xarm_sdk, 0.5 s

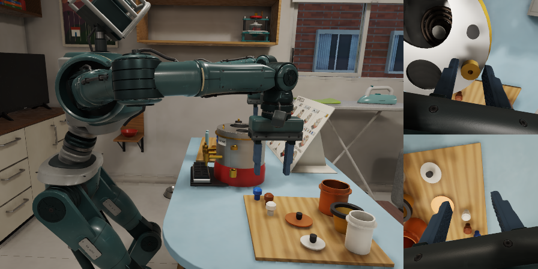R 488 -404 190, 0 -1 -100, -100 4 0, 57. L 577 -10 213, 0 0 -100, 99 -16 0, 35. Base. Camera 266 -1037 428, 9 97 -24, 100 -9 2
right.set_servo_cartesian([488.5, -404.2, 190.1, 179.8, -0.6, -92.3])
right.set_gripper_position(440)
left.set_servo_cartesian([576.8, -10.3, 213.1, -179.9, 0.1, 80.7])
left.set_gripper_position(268)
base.move(0.0, 0.0, 0.0)

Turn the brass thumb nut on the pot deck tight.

right.set_servo_cartesian([488.6, -404.1, 189.7, 179.8, -0.6, -92.3])
left.set_servo_cartesian([576.3, -9.8, 212.3, -179.8, 0.0, 144.1])
base.move(-0.1, 0.0, 0.0)
